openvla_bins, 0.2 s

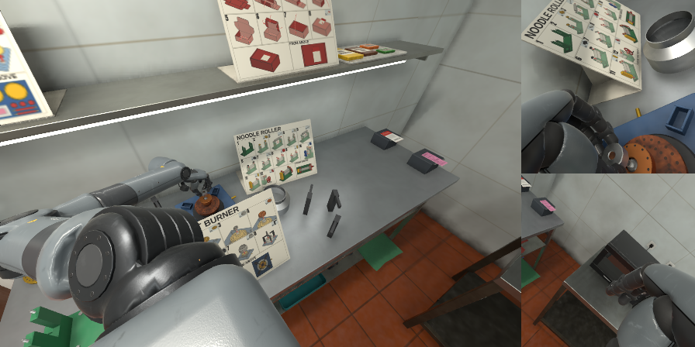R 567 191 63, 0 73 68, 81 -40 43, 96, tips 17 -13 122, 29 106 123, 6 107 125, -18 107 121. L -245 75 844, -1 73 68, -60 54 -59, 18, tips 19 -30 123, 25 -68 125, 6 -62 124, -14 -43 56. Base. Head 54 43. Camera 768, 0 -73 -68

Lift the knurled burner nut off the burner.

128 128 128 128 128 128 255 128 128 128 128 128 128 128 128 128 128 128 128 114 120 145 128 129 129 9 128 126 127 128 129 128 128 128 128 128 128 128 128 128 128 128 128
